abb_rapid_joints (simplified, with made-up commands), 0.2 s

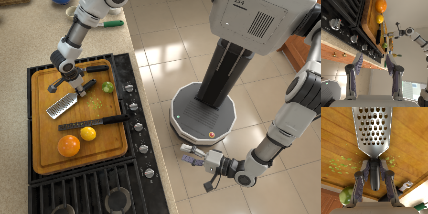R joints 108 29 59 -12 -48 -7, 630 -527 105, 0 0 -100, -23 -97 0, 26. L joints 105 -2 72 87 -70 -71, 665 23 188, 11 -94 -32, -23 -34 91, 56. Torso joints 845. Camera 901 12 990, -40 -18 -90, -50 86 4
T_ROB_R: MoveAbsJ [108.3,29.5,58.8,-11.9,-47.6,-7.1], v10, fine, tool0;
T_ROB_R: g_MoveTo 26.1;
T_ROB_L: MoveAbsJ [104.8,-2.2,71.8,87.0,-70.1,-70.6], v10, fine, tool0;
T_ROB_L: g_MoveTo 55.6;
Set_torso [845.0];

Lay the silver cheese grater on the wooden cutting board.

T_ROB_R: MoveAbsJ [107.7,29.5,58.6,-11.6,-47.1,-7.4], v30, fine, tool0;
T_ROB_R: g_MoveTo 0.4;
T_ROB_L: MoveAbsJ [104.8,-2.2,71.9,87.0,-70.1,-70.6], v10, fine, tool0;
